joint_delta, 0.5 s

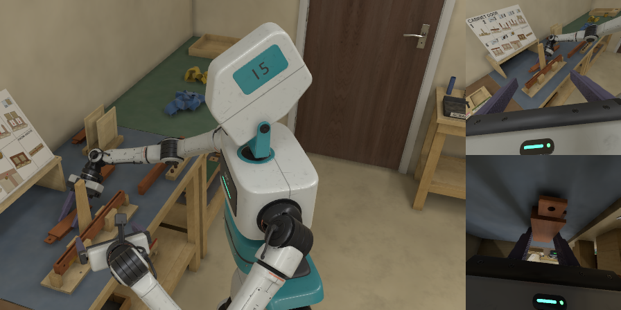R joints 48 35 -20 31 -88 70 92, 650 -371 19, 49 62 -62, -79 62 0, 50. L joints 45 29 -8 110 -88 91 -25, 475 90 353, 21 -87 -44, -97 -24 0, 128. Torso joints 379. Base. Camera 382 1006 1194, -20 -80 -56, -97 22 2

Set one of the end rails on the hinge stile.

R456549494666487476572490 B500500500
